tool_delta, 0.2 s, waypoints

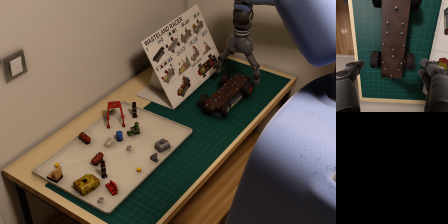R 277 1050 1687, 0 100 0, -81 0 58, 147, tips 0 -85 177, 15 84 178, -15 84 178. Base. Camera 1151, -1 59 80, 100 1 0

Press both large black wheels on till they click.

R500500505t500499500i500500500m500500500 B500500500
